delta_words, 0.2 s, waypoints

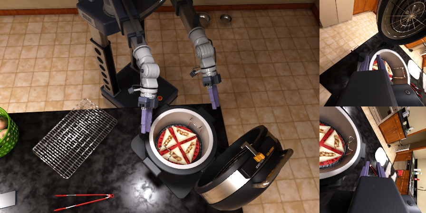R -20 953 398, -6 62 -78, -57 -66 -49, 22. L 284 958 521, 27 65 -71, -58 -48 -66, 22. Camera 1299, 3 88 47, 100 -4 0

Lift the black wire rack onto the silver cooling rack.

R right 51 up 29 near 9 tipnear 9 ccw 5 tipright 2 L left 35 up 31 near 7 tipnear 10 cw 1 tipleft 1
